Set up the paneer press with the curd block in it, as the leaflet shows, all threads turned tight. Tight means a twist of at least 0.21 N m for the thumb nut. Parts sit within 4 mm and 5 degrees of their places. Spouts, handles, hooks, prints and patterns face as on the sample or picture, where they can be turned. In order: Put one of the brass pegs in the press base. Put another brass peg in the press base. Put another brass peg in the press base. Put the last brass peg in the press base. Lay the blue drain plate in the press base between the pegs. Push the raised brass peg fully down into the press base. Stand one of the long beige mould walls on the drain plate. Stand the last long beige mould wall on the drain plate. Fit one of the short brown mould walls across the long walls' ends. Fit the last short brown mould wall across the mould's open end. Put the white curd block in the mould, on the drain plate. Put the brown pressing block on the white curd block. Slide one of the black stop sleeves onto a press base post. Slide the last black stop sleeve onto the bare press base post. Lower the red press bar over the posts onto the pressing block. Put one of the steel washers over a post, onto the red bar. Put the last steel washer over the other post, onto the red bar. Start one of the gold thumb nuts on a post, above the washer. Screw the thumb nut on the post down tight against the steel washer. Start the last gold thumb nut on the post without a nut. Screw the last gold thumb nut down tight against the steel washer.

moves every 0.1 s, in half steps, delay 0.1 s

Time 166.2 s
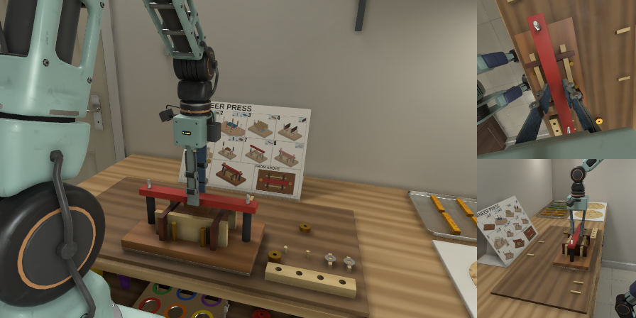C521 R481580409500600501526499597035e464458339

hold
hold
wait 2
R500486500
R502472501500500500487
R508462497500504500500
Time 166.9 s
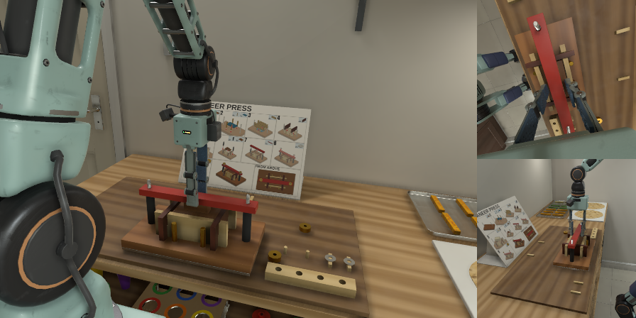C521 R481579409500600501526499597042e464457339

R521460495500512500500
R549468489500526500500
R576476484499540502500
R597486479499550502500
R608496475500556500500
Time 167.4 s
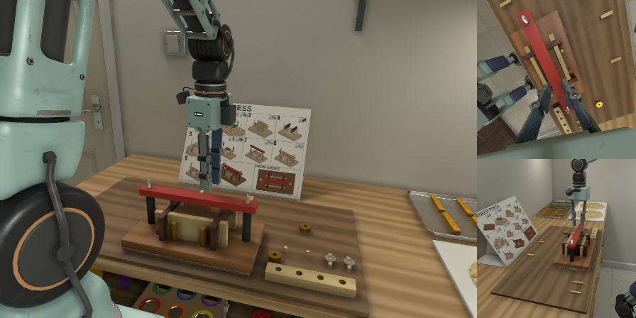C521 R491570406500600501544499590029e464456334

R612500476498560499500
R611500475498560499500
R611500475500558500500
R611504475501558498500
R608518475499556497500
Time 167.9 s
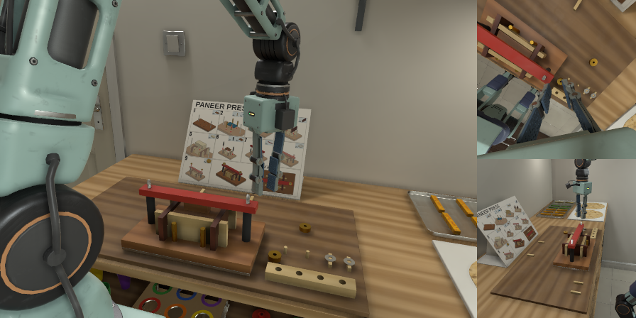C521 R522569399500600501585500553029e473459338

R602534477499554497500
R594554480498550499500
R582572482500544500500
R575586483501540498500
R569588484502536496500
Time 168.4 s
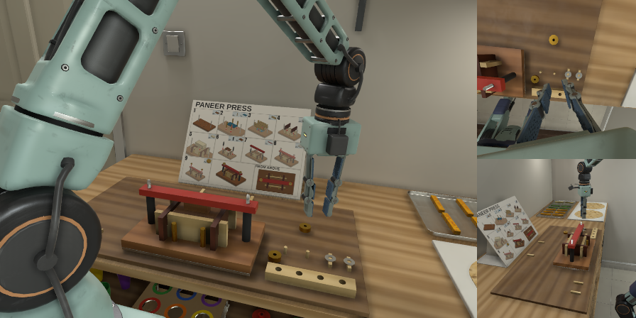C521 R549581393499600500600501506029e487468347

R566582487499534497500
R557572490499530497500
R540552492501522498500
R523532494501512498500
R510514498501506498500
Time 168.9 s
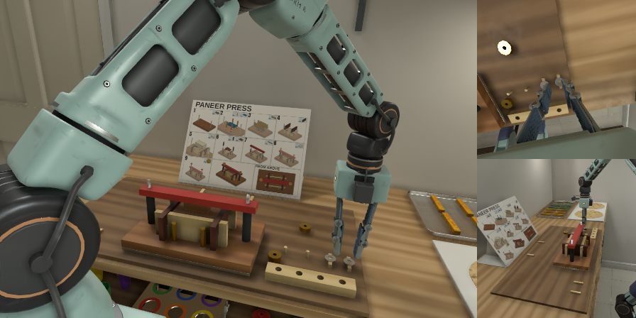C521 R565601389500600500597500477029e501481355

R502504501
hold
hold
hold
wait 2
R500502500
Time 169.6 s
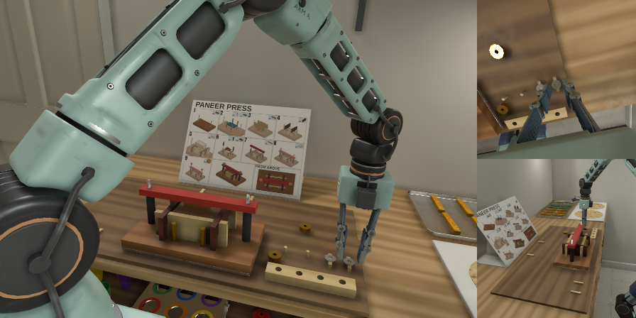C521 R567603389501600500597499474029e502482356

hold
R502506501
R502510501
R500510500
R500508500
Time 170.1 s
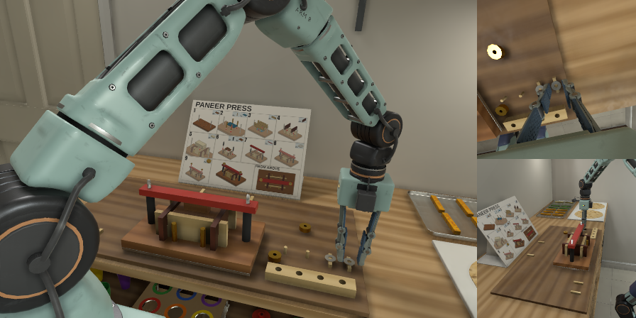C521 R567605389501600500597499474029e503483356

R500508500
R500508500
hold
hold
R500500500500500500471
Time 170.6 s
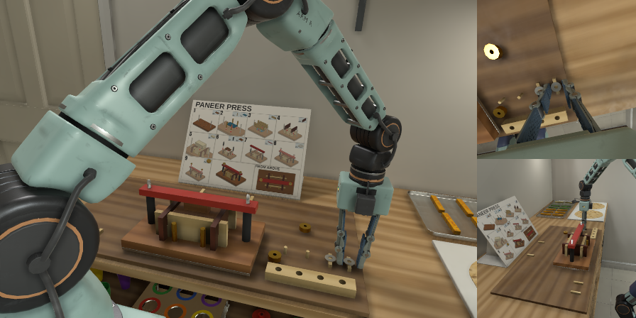C521 R567606389501600500597499474029e504484356

hold
hold
hold
hold
hold
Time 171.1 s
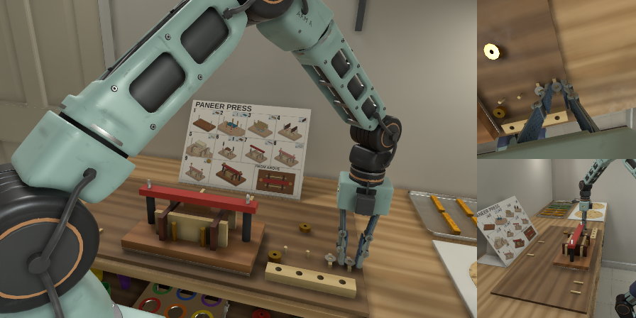C521 R567606389501600500597499474022e504484356

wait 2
R497486501
R492472503
R480448503
R466428505
R458410507
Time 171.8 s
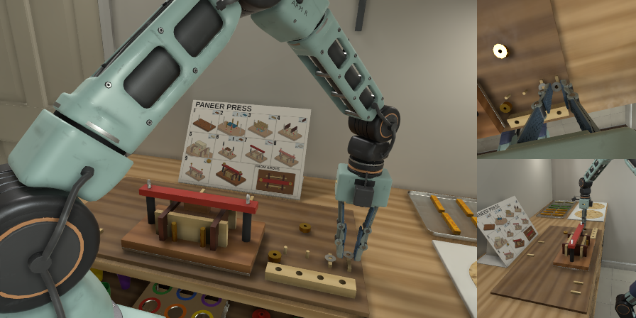C521 R565600389501600500597499474022e500480355

R452404509
R450402510
R443406510
R426424515
R411448519
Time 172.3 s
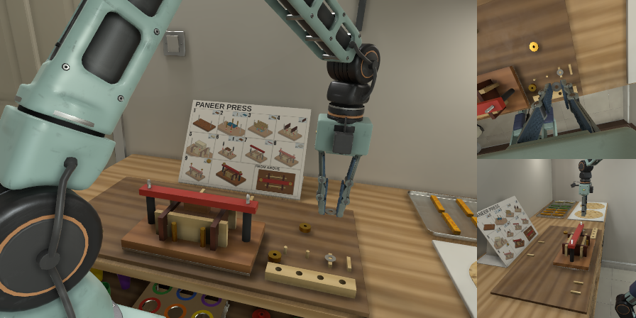C521 R551574392501600500597499474022e485466347

R398472521
R393490523
R394500521
R397502520
R419504516
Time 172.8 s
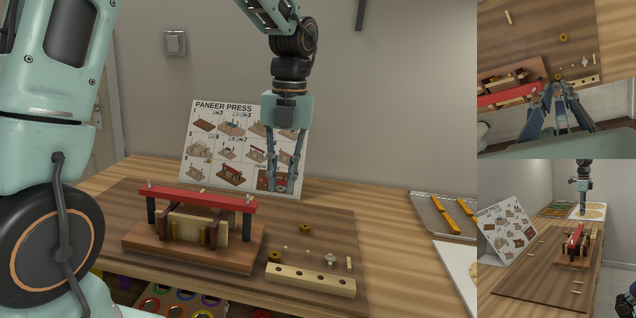C521 R524567398501600500597499474022e470459339

R442508512
R469512506
R487514502
R497510501
hold
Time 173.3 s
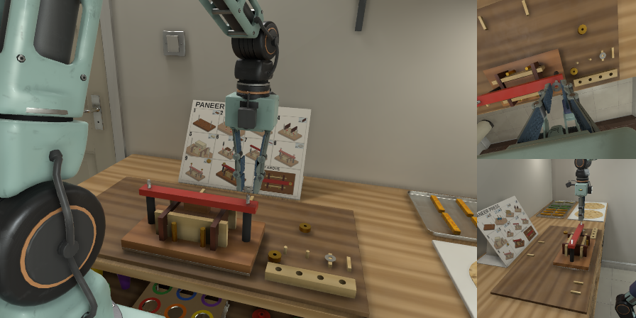C521 R510569401501600500597499474022e465457337

hold
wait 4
R500502500
R500506500
R502510501
R502512501
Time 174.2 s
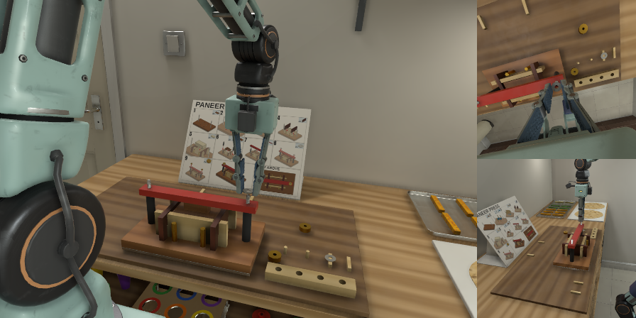C521 R510571401501600500597500474022e465457337

R500510500
R500508500
R500508500
R500510500
R500510500
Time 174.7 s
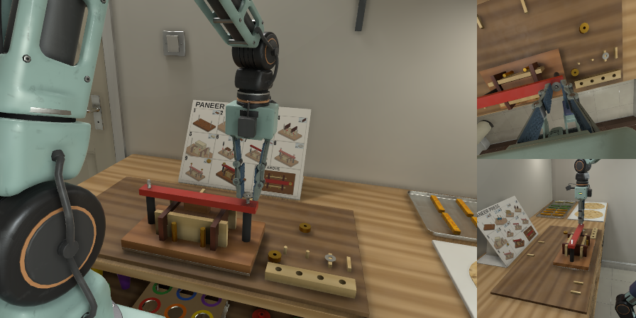C521 R510573401501600500597500474022e466458339

R500510500
R500510500
R500508500
R500508500
R500506500
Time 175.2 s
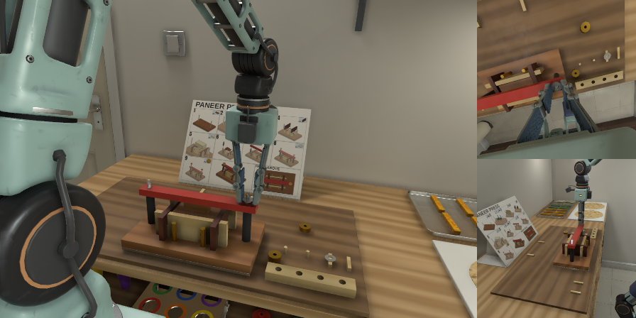C521 R510576401501600500597500474022e467458340

hold
hold
R500500500500500500510
R500500500500500500506
hold
hold
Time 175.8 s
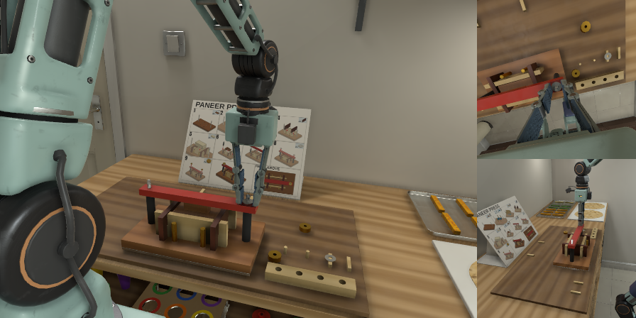C521 R510577401501600500597500474028e467459340

hold
hold
R500486500
R500474500
R503468499
R507468499
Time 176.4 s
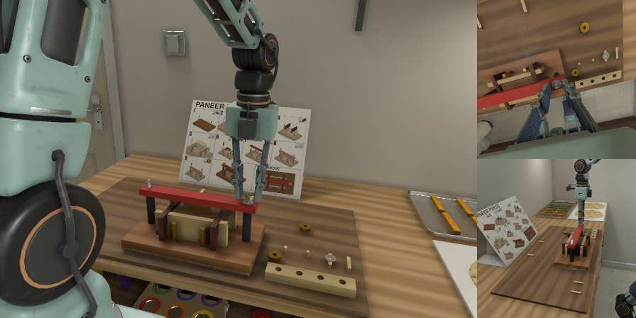C521 R510573401501600500597500474029e466458339

R522476496
R543488491
R572496488
R593500483
R603508480
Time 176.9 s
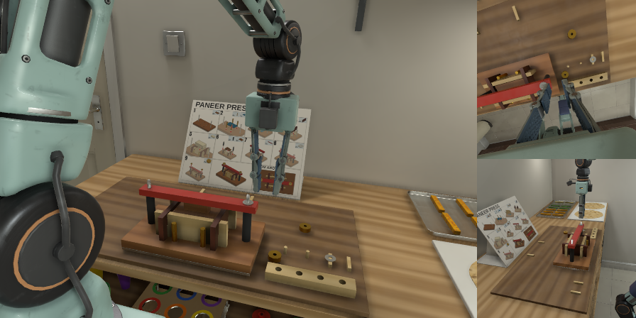C521 R522568398501600500597499474029e469458339

R603520480
R593546483
R577570486
R559590491
R547598493
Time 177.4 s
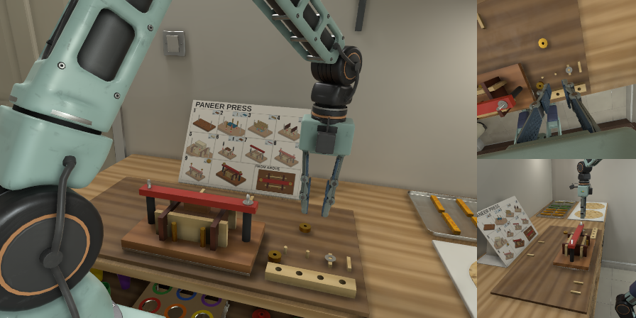C521 R547580394500600500597500474029e483466348

R539594494
R534584495
R522560496
R514536499
R507514499
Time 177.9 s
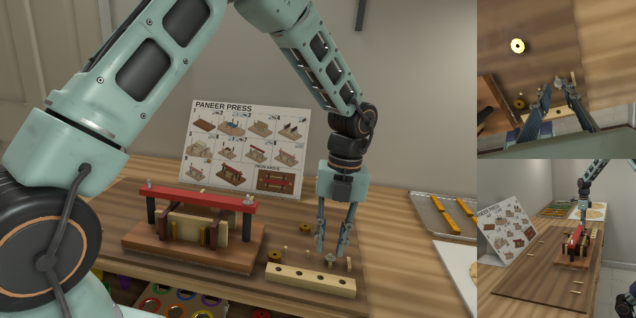C521 R556602392500600500597500474029e497477355

hold
hold
hold
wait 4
R501502498
hold
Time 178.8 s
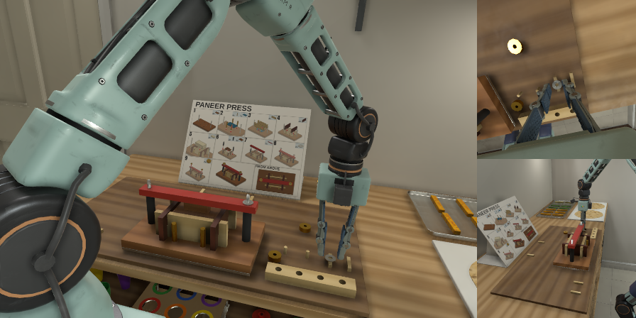C521 R557603392501600500597499474029e497478356

R501506498
R500508500
R500510500
R500510500
R500508500
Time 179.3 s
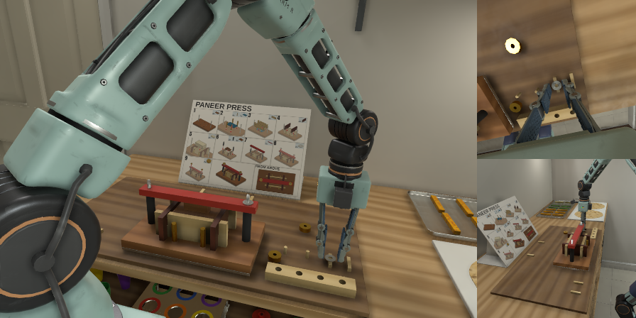C521 R557605392501600500597499474029e498479356

R500506500
hold
hold
R500500500500500500471
hold
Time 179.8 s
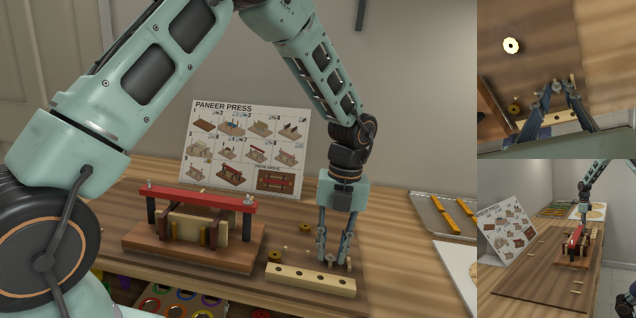C521 R557606392501600500597499474029e499480357

hold
hold
hold
hold
hold
